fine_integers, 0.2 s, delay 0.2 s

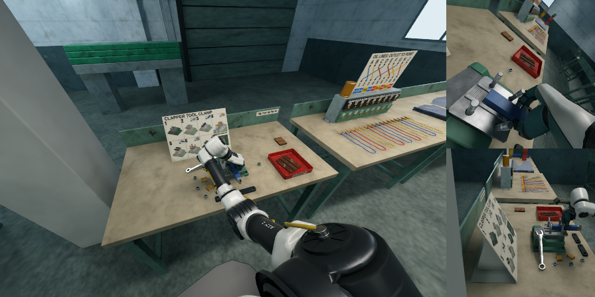R 493 -392 959, 0 2 -100, -25 -97 -2, 19, tips 15 30 124, 23 64 125, 6 64 125, -10 42 56, -22 41 51. Base. Camera 65 -50 1568, 64 -41 -65, -53 -85 0
49331,-39242,95902,-30937,3956,104,1913,1497,3024,12391,2336,6435,12489,619,6440,12549,-1042,4204,5632,-2191,4136,5086,0,0,0

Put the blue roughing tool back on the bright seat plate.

49290,-39150,95536,-30940,3959,102,467,1671,5833,11285,2137,5031,12088,533,4889,11803,-1042,4304,5532,-2149,4137,5071,0,13,-1
